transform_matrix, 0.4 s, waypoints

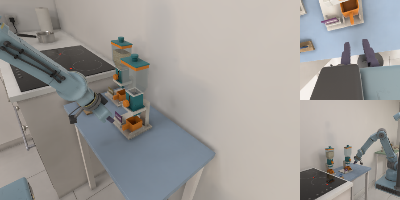R 494 176 132, 53 -1 -85, -1 -100 0, 28. Base. Camera 260 -329 564, 56 62 -55, 76 -64 6
matrix: 0.850 -0.010 0.526 0.494 -0.008 -1.000 -0.006 0.176 0.526 0.001 -0.851 0.132; gripper: 0.028
base: 0.000 0.000 0.000

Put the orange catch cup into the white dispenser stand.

done
